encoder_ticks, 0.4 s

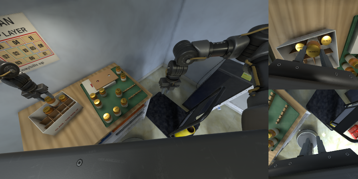R joints 98 37 -107 122 -76 -1 -6, 441 -239 222, 0 0 -100, 0 -100 0, 22. L joints 97 62 -122 74 -65 10 -53, 492 594 158, 0 0 -100, 40 -92 0, 45. Torso joints 822. Base. Head -5 55. Camera 123 -5 726, 57 -5 -82, -8 -100 0
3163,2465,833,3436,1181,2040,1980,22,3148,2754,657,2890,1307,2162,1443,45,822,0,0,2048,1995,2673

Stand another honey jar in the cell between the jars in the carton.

3162,2466,833,3436,1181,2040,1979,22,3066,2733,662,2849,1377,2163,1441,34,822,0,0,2048,1995,2673
